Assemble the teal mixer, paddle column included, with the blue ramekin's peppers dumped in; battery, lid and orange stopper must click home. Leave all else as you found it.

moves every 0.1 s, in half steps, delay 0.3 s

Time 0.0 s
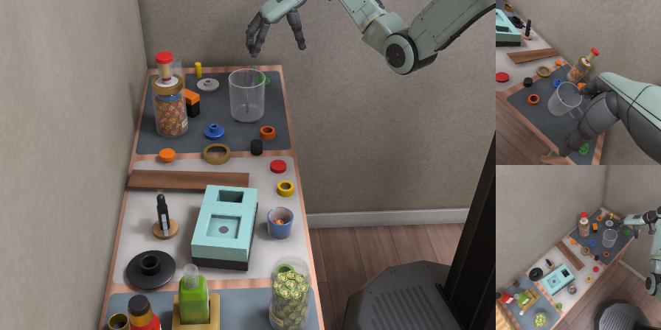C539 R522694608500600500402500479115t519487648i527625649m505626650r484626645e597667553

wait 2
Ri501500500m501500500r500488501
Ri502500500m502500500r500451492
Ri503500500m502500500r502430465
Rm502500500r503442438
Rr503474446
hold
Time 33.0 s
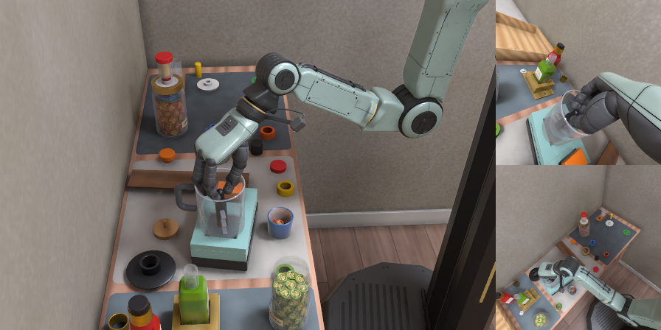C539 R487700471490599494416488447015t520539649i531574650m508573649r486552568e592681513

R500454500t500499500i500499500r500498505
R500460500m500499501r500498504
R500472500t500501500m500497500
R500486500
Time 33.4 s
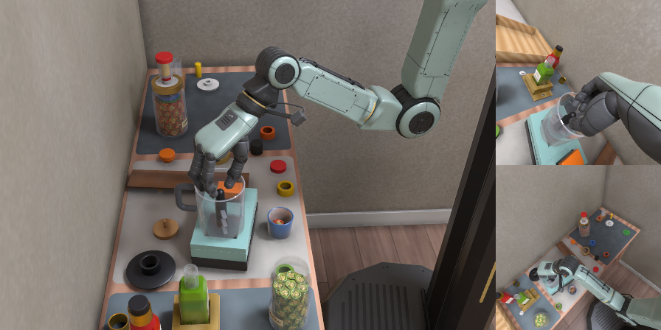C539 R486695471490599494416488448024t520535648i531577650m508579649r487550576e589681512

hold
Rm500499500
hold
hold
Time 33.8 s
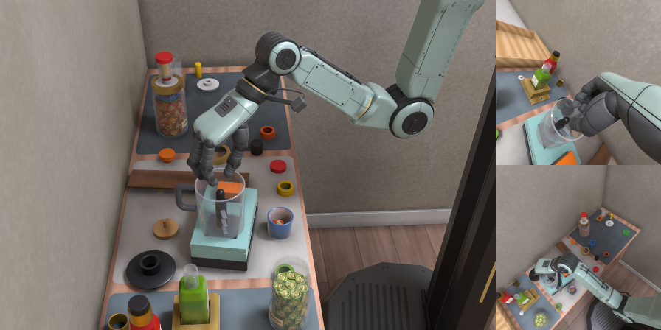C539 R486689471490599494416488447023t520535648i531577650m508578650r487548580e586681511

R503494502500504500500t500496500i500504500m500504500
R510488504497512501500t500492500i500508500m500508500
R516482508493520500500t500489500i500510500m500510500
R521478511490526501500t500489500i500511500m500511500
R523478512490530501500t500489500i500511500m500511500
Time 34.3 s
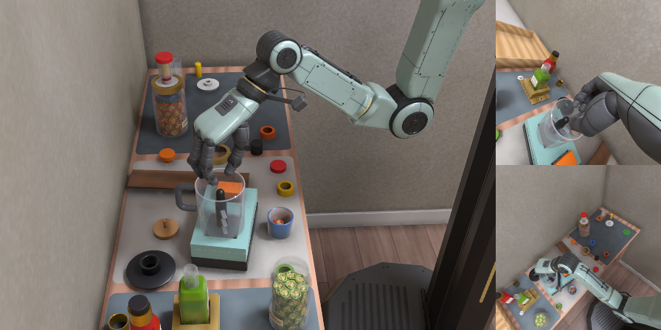C539 R487688471490599494414488450026t519534648i531579650m508579650r487548580e586681511

R523484512489534503500t500489500i500511500m500511500
R521494511489534503500t500489500i500511500m500511500
R521502511489534503500t500489500i500510500m500510500
R520504510489534503500t500489500i500510500m500510500
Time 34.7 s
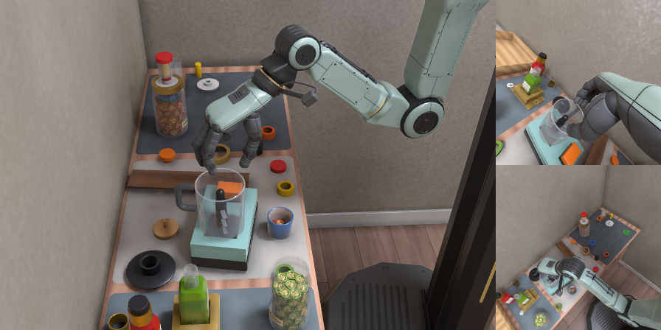C539 R491683473487599489406484470054t519520649i531593650m508593650r487548580e592681512

R518506509488536504500
R516508508490536505500
R518510509491534504500
R517510511491534504500
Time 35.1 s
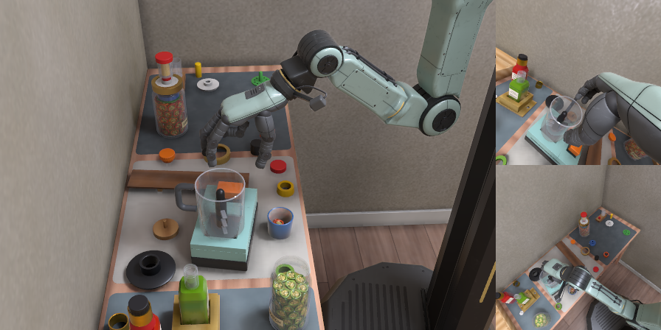C539 R495683475481597484402481497081t519506649i531607650m508607650r487548580e602682515

R515508510491536504500
R516508508491536504500
R517510506492536505500
R519512507492536505500
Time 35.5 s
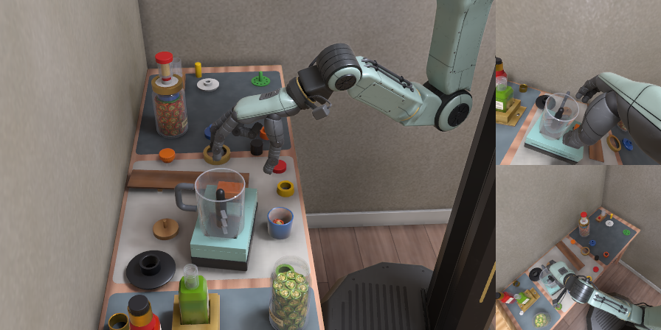C539 R499685478473595483406478525085t519504649i531608650m508608650r487548580e609682519

R519512507491536506500
R517514506491534506500
R520520505490534505500
R523532505487532509500
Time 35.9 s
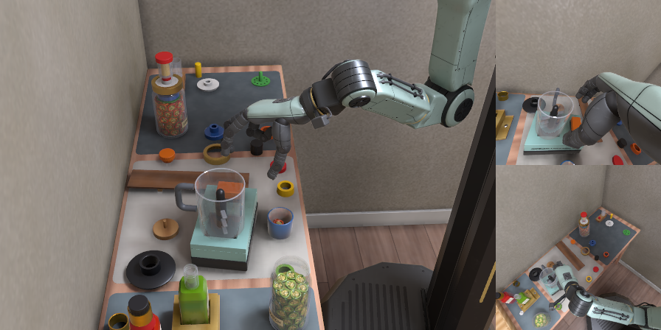C539 R503687479465592485417477552085t519504649i531608650m508608650r487548580e611681522

R526540504485530512500
R530550505483530513500
R531556503482528514500
R531560503480528513500
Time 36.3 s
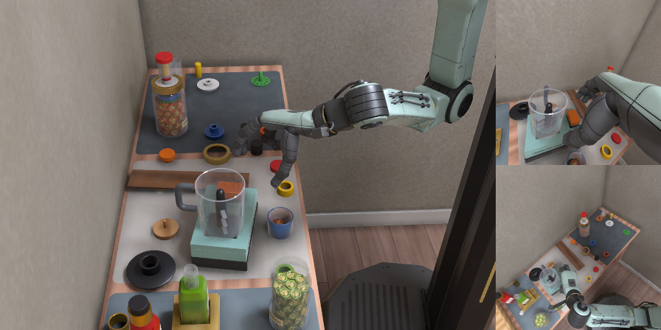C539 R507693481455588487435478572085t519504649i531608650m508608650r487548580e612681525

R530562505478526512500
R529564506475524513500
R528564508475524513500
R524560508478524510500
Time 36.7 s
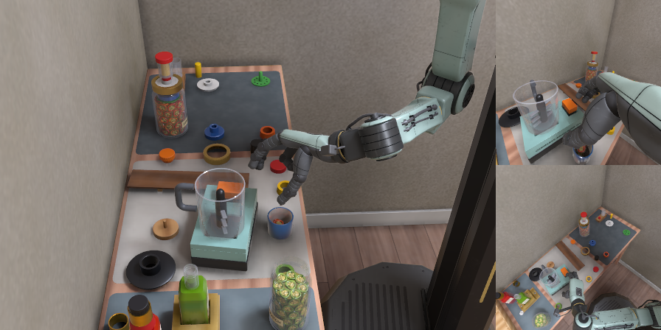C539 R513705482443581486455483588085t519504649i531608650m508608650r487548580e615680531

R517554503482520506500
R509540501489516503500
R504526500492510502500
R502512501
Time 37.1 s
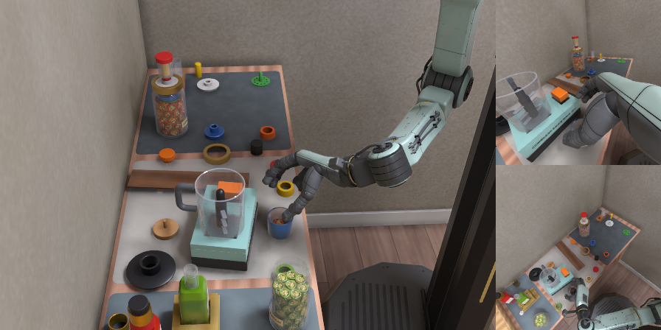C539 R518718483433572484472496596085t519504649i531608650m508608650r487548580e615679536

R502504501498502499500
hold
hold
hold
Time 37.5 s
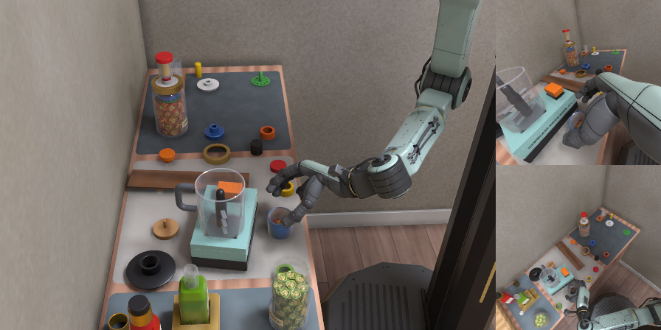C539 R519723483431570485479500598085t519504649i531608650m508608650r487548580e615679535

R502512501t500505500i500496500m500497500
R502526501t500506500i500495500m500495500
R503540499t500506500i500495500m500495500
R503548499501498498500t500505500i500495500m500495500
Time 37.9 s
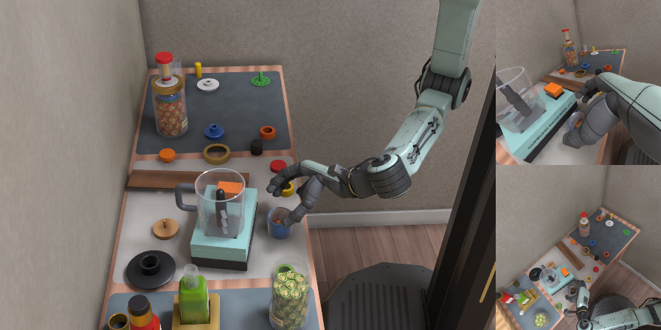C539 R519723483431570485479501598085t519504649i531608650m508608650r487548580e614679535

R502540501t500504500i500495500m500495500
R500526500t500504500i500495500m500495500
R500514500t500504500i500495500m500495500
Rt500504500i500495500m500495500
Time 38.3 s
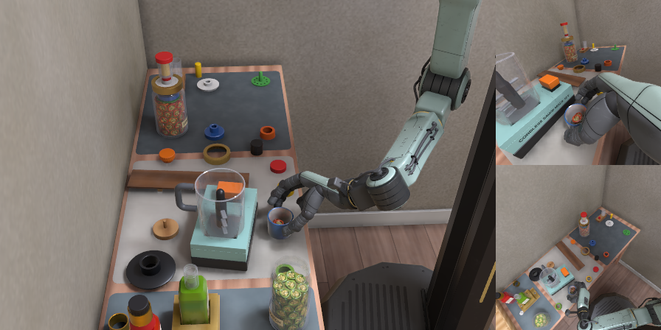C539 R520732483431571485479500598071t519511649i531601650m508602650r487548580e614679534

Rt500504500i500495500m500495500
Rt500504500i500495500m500495500
Rt500504500i500495500m500495500
Rt500504500i500495500m500495500
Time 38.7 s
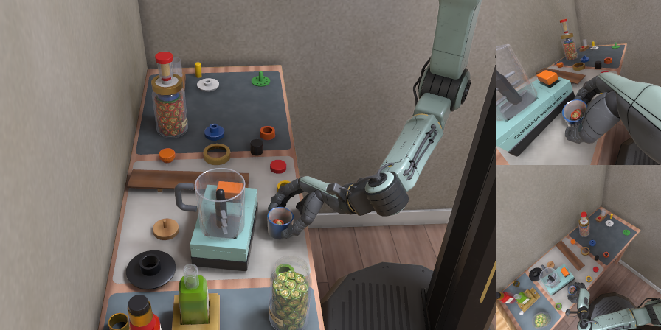C539 R520735483431571485478500598060t519516649i531595650m508595650r487548580e614679534

Rt500499500i500499500m500499500
Rt500507499i500498499m500497499r500500499
R500498500t501515498i499494499m500494498r500500496
R500484500t501521497i499491499m500492498
R500464500502498501500r500500496
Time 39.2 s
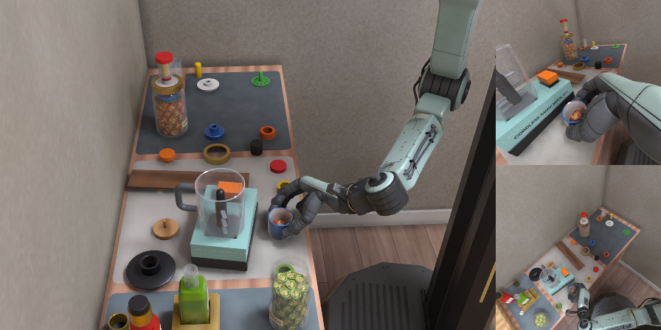C539 R520735483431571485478500598054t519518649i531590650m508591650r487548580e614679534

R498440499506492499500t501520497i499490499m499490498r500500497
R495420497511486497500r500500497
R487404494515482495500r500501497
R479396492516478493500
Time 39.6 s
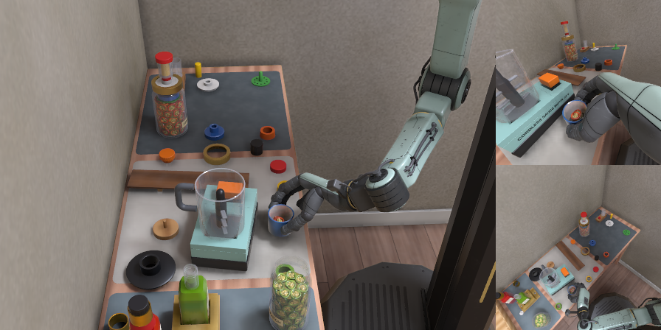C539 R520731483431571485478500597051t519520648i530590650m508590650r487548575e614679534

R475394491516478493500t502520497m500490497r500501497
R471396494519478493500
R468398499519474493500r500501497
R466402502517472492500
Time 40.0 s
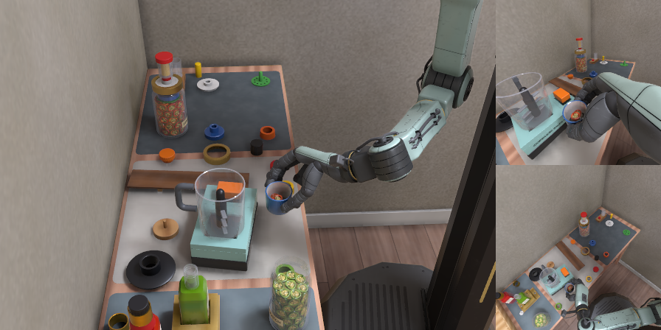C539 R517711482437576483464492593050t519520649i530590650m508590650r487549572e616679535

R462416504517472492500
R455432505517470492500r500502499
R449452506514466492500
R448470508512464496500
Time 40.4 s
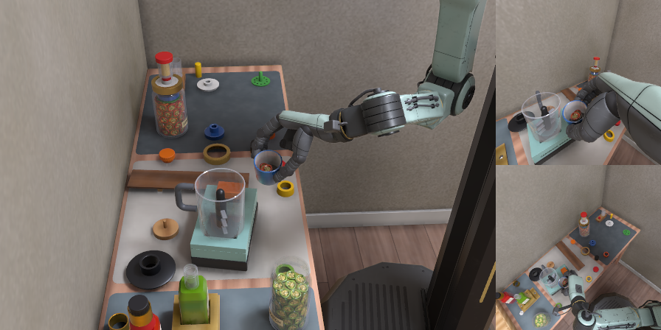C539 R511689481446582482446483583050t519520649i530590650m508590650r487550568e614680529

R450486509511464497500
R453494508513466499500
R453502508512466500500
R451508507510466499500
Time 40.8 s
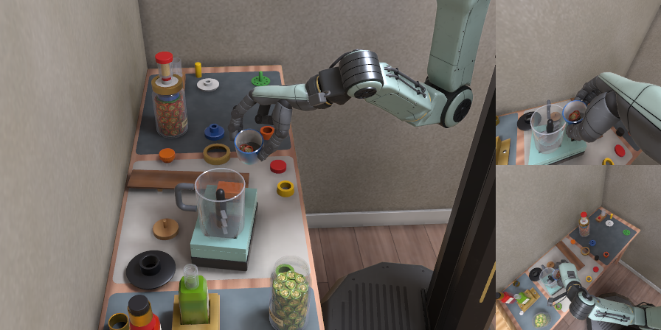C539 R501678482456587478426479564050t519520649i530590650m508590650r487552567e610681521

R456516506511468497500
R462518504511472497500
R473518502507480500500
R483512501503488499500
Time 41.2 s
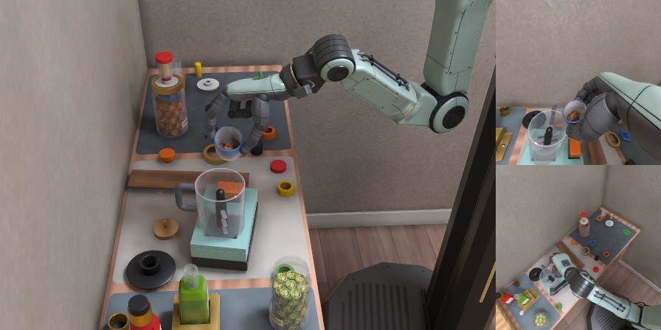C539 R490678484464590476412476541050t519520649i530590650m508590650r487552567e606682517

R493508503
R499502502502498501500
hold
R501500498
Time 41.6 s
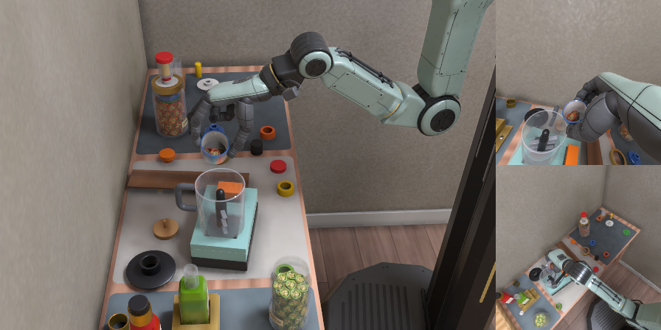C539 R484681485470592475406475524050t520520649i530590650m508590650r487552567e602682515

hold
hold
R500500500504500500500
R499500497511500502500
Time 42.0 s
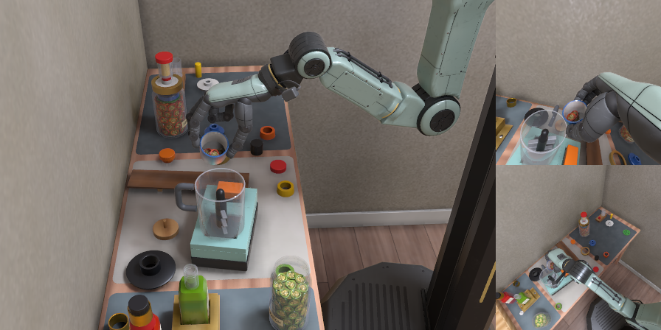C539 R484681485469592476406475523050t520520649i530590650m508590650r487552567e602682515

R499500494518500504500
R500500493525500506500
R501500491531500507500t500520497m500491498
R501502491534500510500
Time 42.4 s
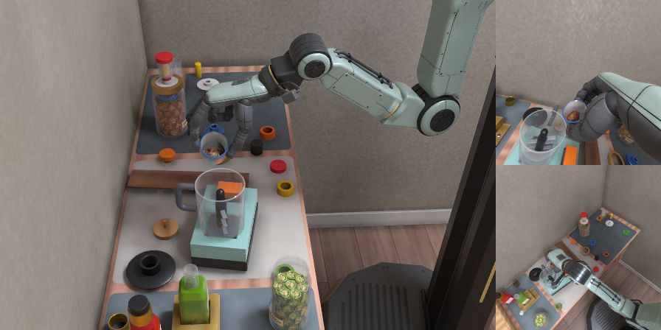C539 R483682485469593479406473522050t520520649i530590650m508590650r487552567e601682515

R502504489535498508500
R502506489536498506500
R502506489535500508500
R503506488534500507500
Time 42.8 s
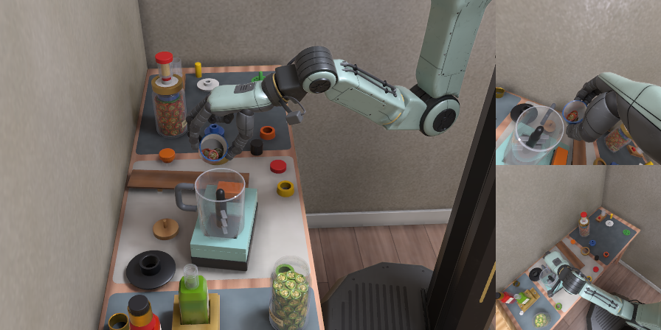C539 R483682484463593500408464515050t519520649i530590650m508590650r487552567e601682515

R503508488534500507500
R503508488535500508500
R503508488535500508500
R503506488535500508500
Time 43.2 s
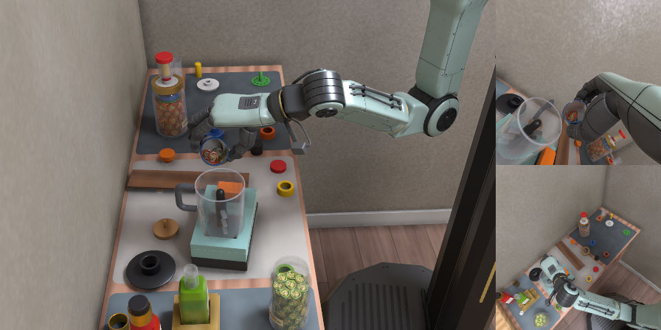C539 R483683483458587525410456504050t519520649i530590650m508590650r487552567e601682514

R504504486535500508500
R504504486536500506500
R503504488535500505500
R501504487534500507500
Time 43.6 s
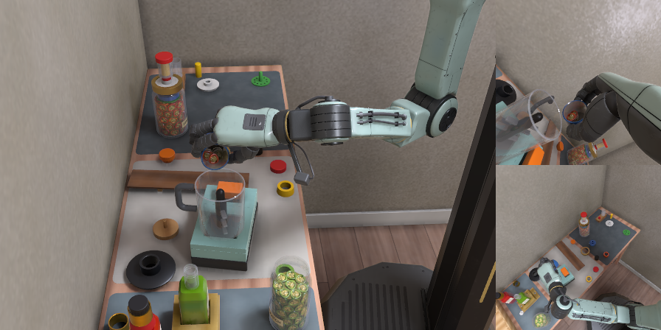C539 R484684481453575547413451492050t519520649i530590650m508590650r487552567e600682513

R501502487535500508500
R503502488535500508500
R504504486535500508500
R504504486535500505500
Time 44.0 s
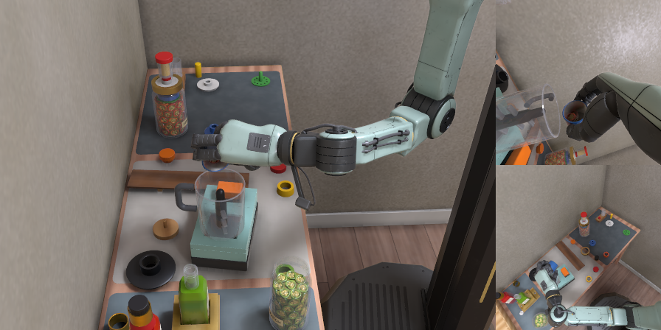C539 R484684479450557565416450478050t519520649i530590650m508590650r487552567e599682512

R503504488535498505500
R502506489535498508500
R503506488535500508500
R503506488534500507500
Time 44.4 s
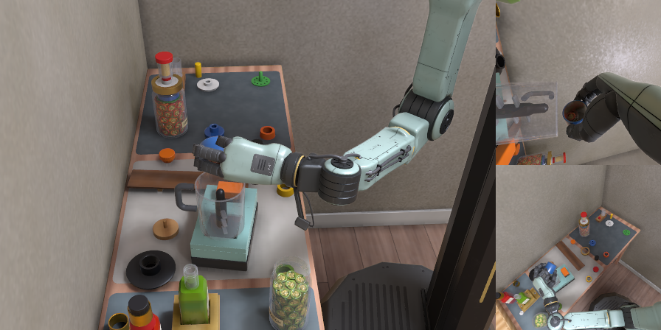C539 R485684476447534578419454465050t519520649i530590650m508590650r487552567e597682510

R501508491531500507500
R501508494527500505500
R502504497520500503500
R501502498511500502500t502520496
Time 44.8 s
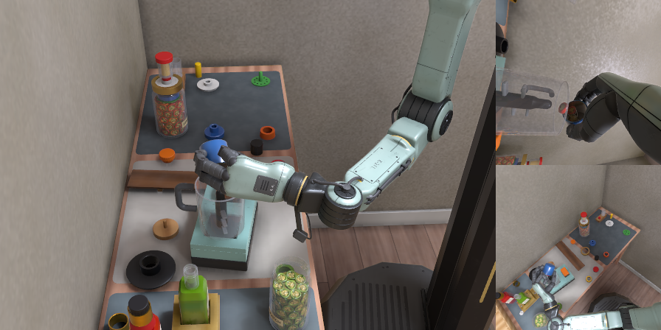C539 R485684474445510583421460453050t519520649i530590650m508590650r487552567e596681508

R500502500504500500500
R500500500
R500500500500500500500
hold
